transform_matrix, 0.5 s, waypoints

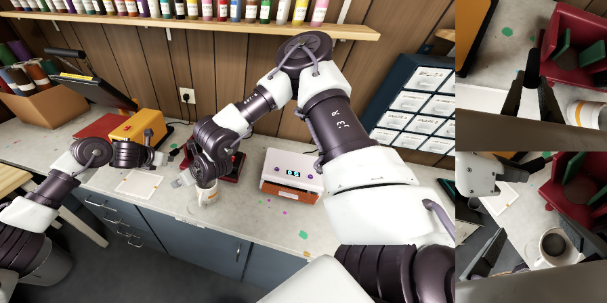R 556 -102 126, 62 18 -76, 28 -96 0, 104. L 698 -66 103, 49 -49 -72, -71 -71 1, 26. Camera 152 -39 603, 64 -35 -68, -47 -88 1
right matrix: 0.730 0.279 0.624 0.556 0.212 -0.960 0.181 -0.102 0.650 0.000 -0.760 0.126; gripper: 0.104
left matrix: 0.511 -0.708 0.487 0.698 -0.507 -0.706 -0.495 -0.066 0.694 0.006 -0.720 0.103; gripper: 0.026

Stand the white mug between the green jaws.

right matrix: 0.730 0.278 0.624 0.526 0.212 -0.960 0.181 -0.142 0.650 0.000 -0.760 0.126
left matrix: 0.508 -0.707 0.493 0.745 -0.508 -0.708 -0.491 -0.113 0.696 -0.001 -0.718 0.191; gripper: 0.016
